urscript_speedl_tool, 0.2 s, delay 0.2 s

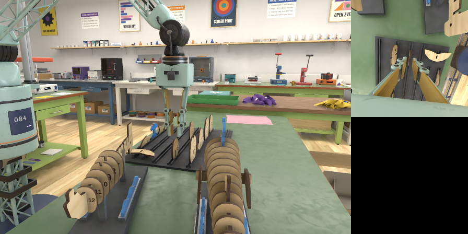R -2 238 849, 0 100 0, -95 0 30, 22. Camera 363, 0 22 98, 100 0 0

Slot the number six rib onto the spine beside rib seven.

speedl(in_tool([0.001, 0.000, 0.052, 0.00, 0.00, 0.00]), a=5)
rq_move(223)
